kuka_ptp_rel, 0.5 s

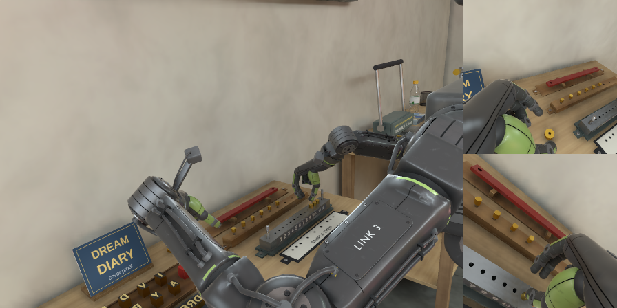R joints 46 34 -58 117 23 -90 61, 483 -113 76, 5 0 -100, 100 1 5, 20, tips 15 29 125, 24 64 125, 6 65 125, -10 41 64, -22 39 58. L joints 23 63 -11 94 107 -67 8, 469 304 184, -16 -69 -70, -97 23 0, 24, tips 15 -19 124, 15 -75 125, 6 -43 75, -10 -40 66, -21 -39 60. Torso joints 430. Base. Camera -66 756 538, 67 -68 -29, -73 -68 -8

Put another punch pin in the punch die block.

R: PTP_REL {A1 5.69, A2 -9.42, A3 -1.27, A4 -21.11, A5 0.18, A6 9.03, A7 -5.64}
R: GRIP(20.2)
R: SET_ring({ring_x 0.0, ring_y -1.0, ring_z 1.6})
R: SET_little({little_x 0.8, little_y -0.1, little_z 1.5})
L: PTP_REL {A1 -0.36, A2 0.16, A3 0.18, A4 0.39, A5 0.02, A6 0.24, A7 0.10}
L: GRIP(24.8)
